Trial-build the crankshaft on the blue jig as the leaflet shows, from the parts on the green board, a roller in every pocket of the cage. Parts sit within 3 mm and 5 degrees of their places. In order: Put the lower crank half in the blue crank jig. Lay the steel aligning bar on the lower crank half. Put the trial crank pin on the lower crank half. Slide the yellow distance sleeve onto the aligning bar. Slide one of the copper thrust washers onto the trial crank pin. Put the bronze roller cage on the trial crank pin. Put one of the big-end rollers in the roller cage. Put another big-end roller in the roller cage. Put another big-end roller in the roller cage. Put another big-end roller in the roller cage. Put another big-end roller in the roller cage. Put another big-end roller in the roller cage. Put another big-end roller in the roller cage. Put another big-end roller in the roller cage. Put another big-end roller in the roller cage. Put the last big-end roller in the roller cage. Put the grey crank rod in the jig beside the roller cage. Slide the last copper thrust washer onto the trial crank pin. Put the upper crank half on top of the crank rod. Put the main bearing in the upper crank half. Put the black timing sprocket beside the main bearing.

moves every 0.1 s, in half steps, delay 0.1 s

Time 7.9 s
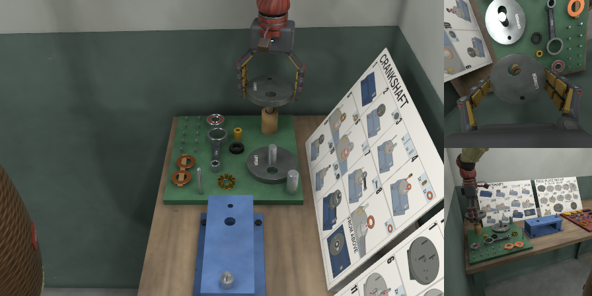C540 R523650483500600499403500525115e438535437

R481466432
R471484402
R469480392
R467480390500500502500
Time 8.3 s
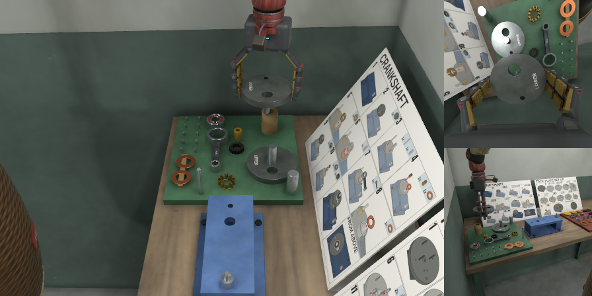C540 R519643469501600499403501524115e434525430

R467486392
R469490394
R469492394
R467494394
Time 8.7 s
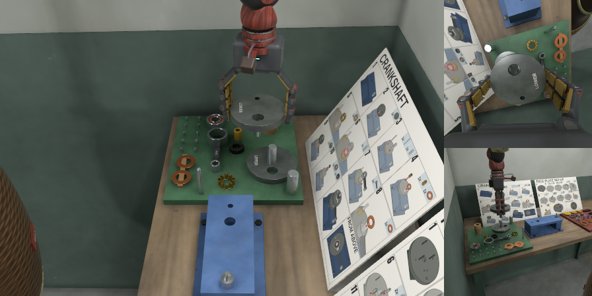C540 R512642447500600499403500524115e429515419

R467494392
R467496392
R467496392
R467500392
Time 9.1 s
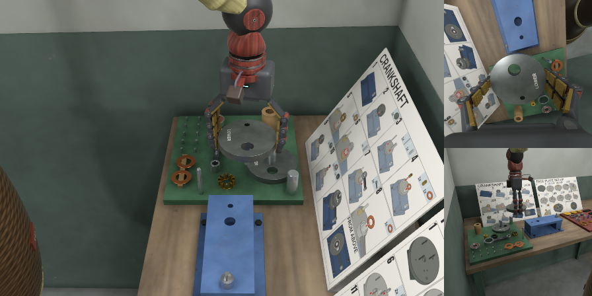C540 R506643425500600499403500524115e425509408

R469502394
R469504402
R473504412
R479502434
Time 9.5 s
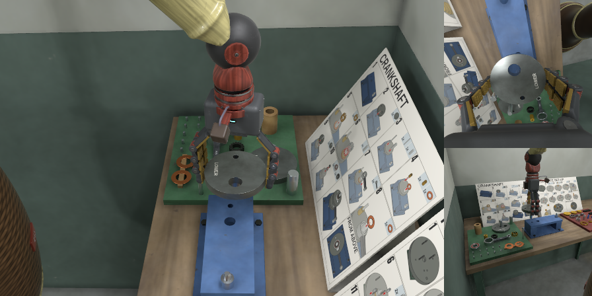C540 R500646404500600499403500524115e422506398

R485500454
R490496478498502500500
hold
hold
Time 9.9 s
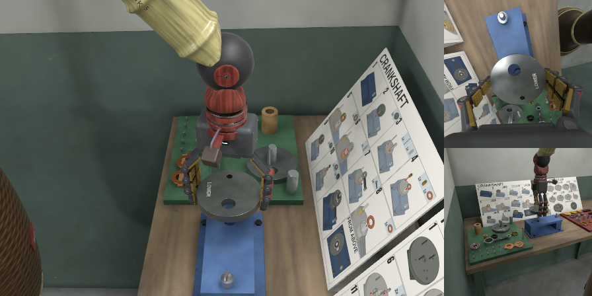C540 R497648395500600499403500525115e421506393

hold
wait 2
R496488502
hold
hold
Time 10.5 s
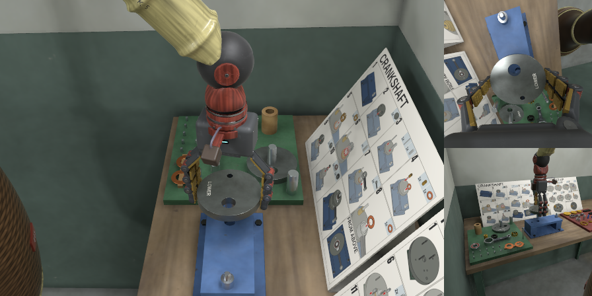C540 R497648395500600499403500525115e421506393

R498488502
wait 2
R496490498
R496492496
R494496496
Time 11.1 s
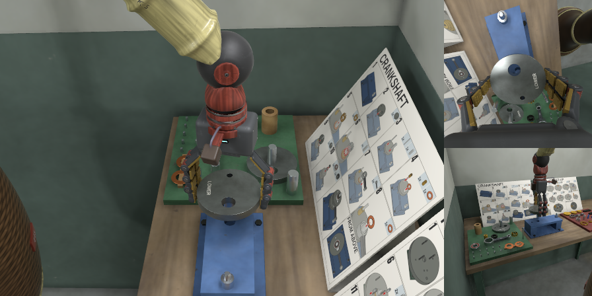C540 R497648396500600499403500525115e421506393

R496498498
R496500500
R498500500
R498500500
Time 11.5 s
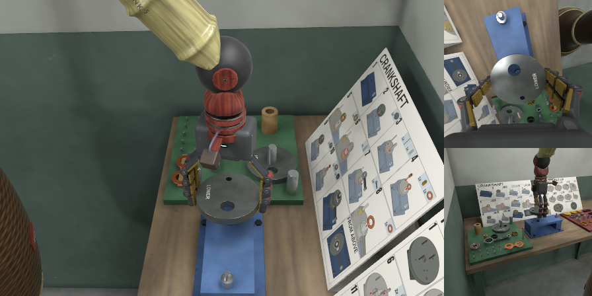C540 R497650395500600499403500525115e422507393

R498500500
R498500502
R496500502
R496500500
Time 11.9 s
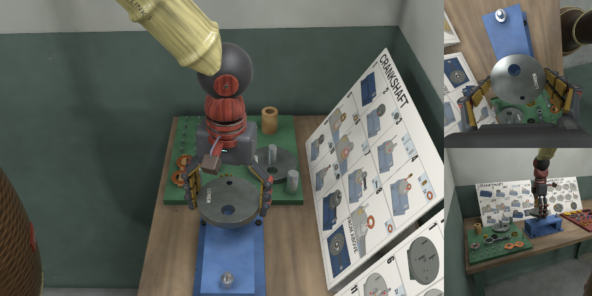C540 R497653395500600499403500525115e423508393

R498500500
R498500500
R498500500
R496500498
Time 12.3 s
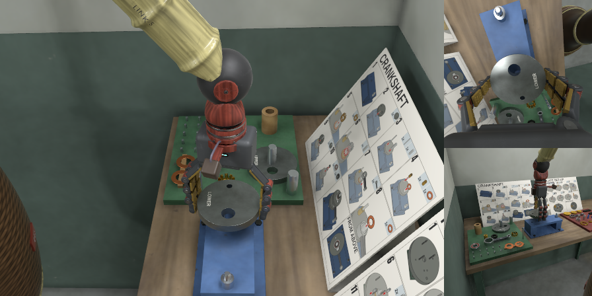C540 R497655395500600499403500525115e424509393

R496500498
R496500498
R496502498
R496502498
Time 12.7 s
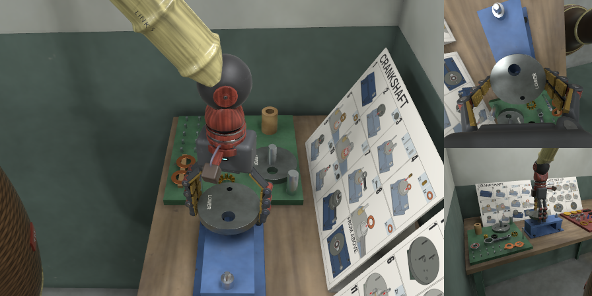C540 R497657395500600499403500525115e425510393

R496502498
R496500498
R496500498
R496502496
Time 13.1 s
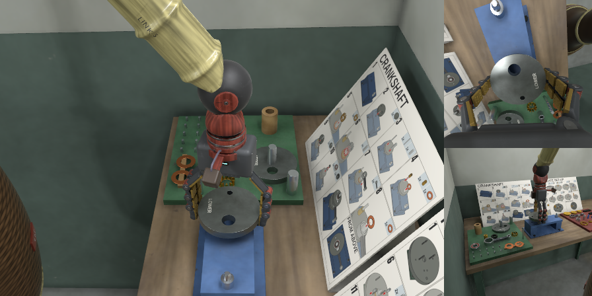C540 R497660396500600499403500525115e427512393

R496502496
R496502496
R496502496
R496502496
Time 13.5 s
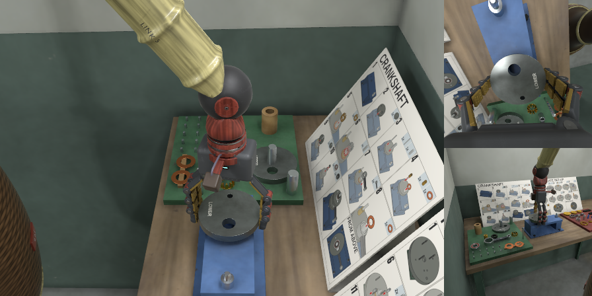C540 R497662396500600499403500525115e428513393

R496502496
R496502496
R496502496
R496500496
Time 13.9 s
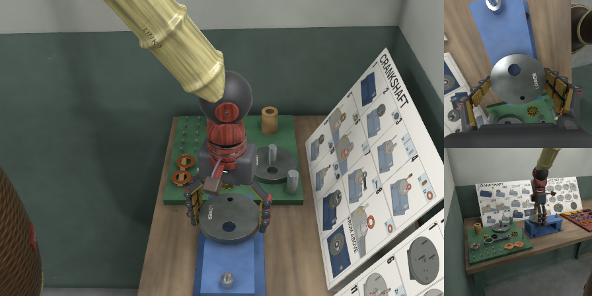C540 R497664396500600499403500525115e429514393

hold
hold
R498490498
hold
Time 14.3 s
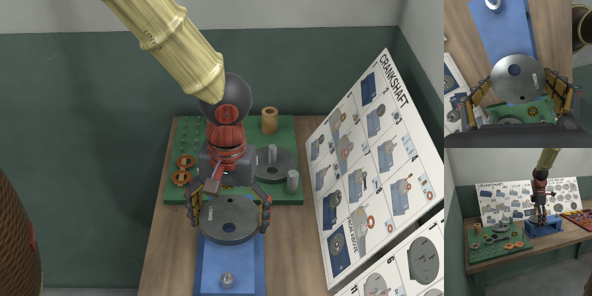C540 R497665396500600499403500525115e429515393

hold
R498490498
R498488500
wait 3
R496496500500500500517
hold
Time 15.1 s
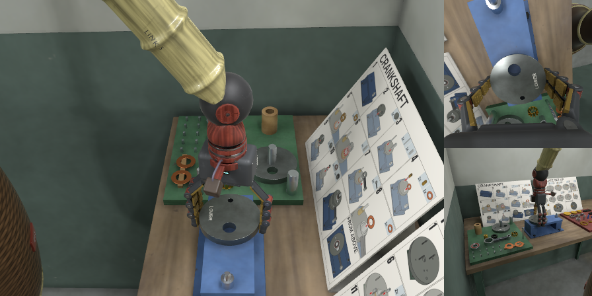C540 R497665396500600499403500525115e429515394

hold
R498498500500500500500
hold
R496500500
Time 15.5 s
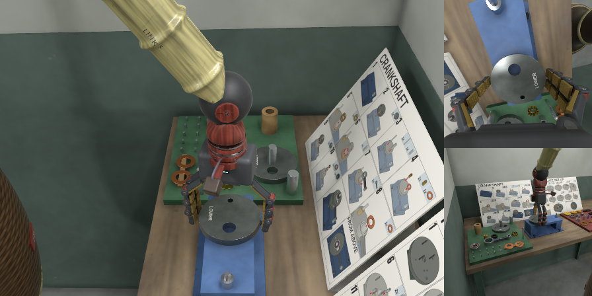C540 R497664396500600499403500525128e429515394

hold
hold
hold
hold
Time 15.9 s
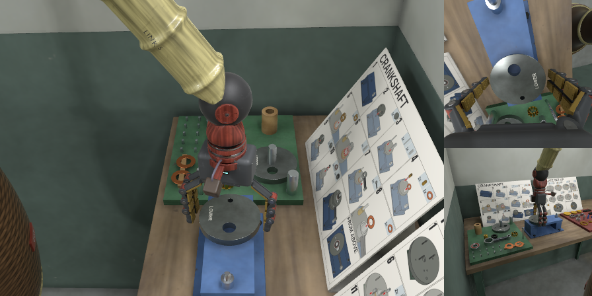C540 R497665396500600499403500525132e430515394

R498488498
R498478496
R498464498
R496456500
R496446504
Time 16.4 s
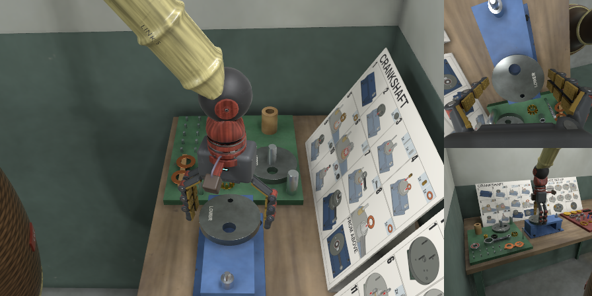C540 R497661395500600499403500525132e428513393

R492444512500504502460
R479450542500518500460
R461464575500532500460
R449478599500540500500
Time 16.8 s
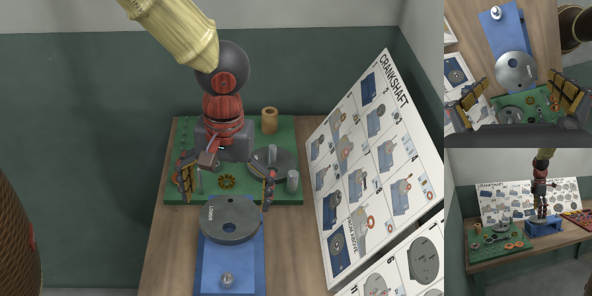C540 R496651398500600499405500530132e422507395

R447490607500542500500
R451500597502538500460
R459506583502532500460
R469506560502524502460
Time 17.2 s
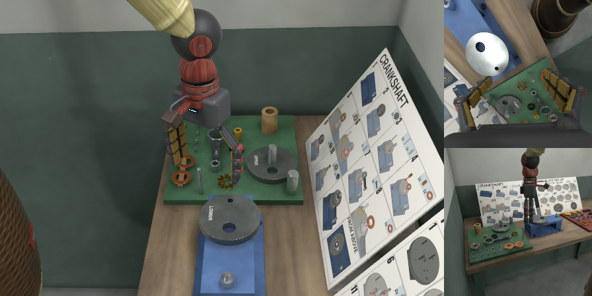C540 R486649419501600498417502556116e415503404

R477506540502518502460
R488502518504508500460
R494500504502502500460
R498496496502500500460
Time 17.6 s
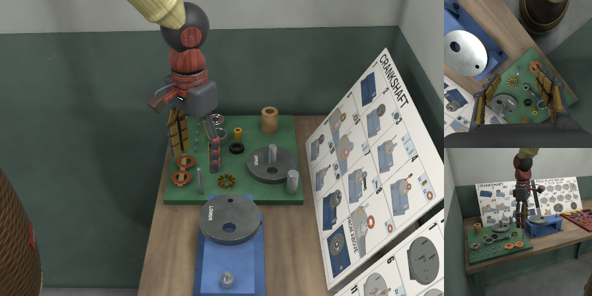C540 R481651429500600499425501566079e413503409

R498498498502500500460
R500498498500500500462
hold
hold
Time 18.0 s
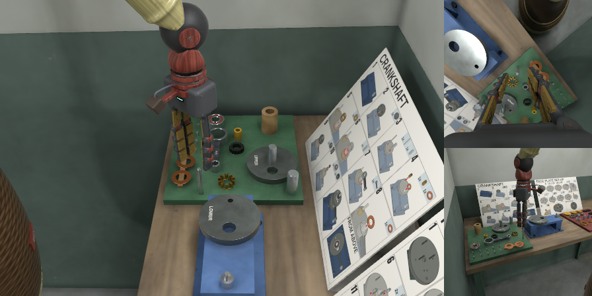C540 R481651429500600499425501567043e413503409

R498496498
hold
hold
hold
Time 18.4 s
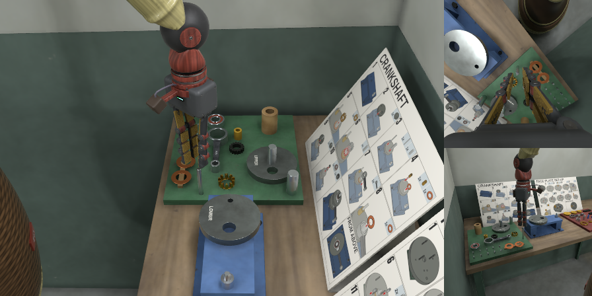C540 R481651429500600499425501567023e413503409

R500498496
hold
hold
hold
R498526498
